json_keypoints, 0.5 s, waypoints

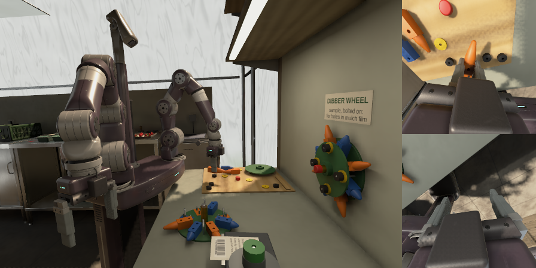R 229 -401 147, 1 -1 -100, 0 -100 1, 94. L 274 244 78, -1 2 -100, -8 -100 -2, 24. Base. Camera 634 -662 403, -43 89 -15, 90 43 -4
{"right": {"points": [228.1, -400.4, 267.2, 228.9, -344.2, 146.9, 229.0, -458.2, 147.6]}, "left": {"points": [275.4, 241.3, 197.5, 272.7, 222.1, 77.1, 276.3, 265.4, 78.0]}, "base": [0.0, 0.0, 0.000]}

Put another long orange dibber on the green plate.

{"right": {"points": [228.3, -400.9, 267.2, 229.1, -344.4, 147.0, 229.2, -458.4, 147.5]}, "left": {"points": [354.0, 93.5, 202.4, 358.1, 85.1, 82.3, 349.1, 102.9, 82.4]}, "base": [0.0, -0.1, 0.000]}
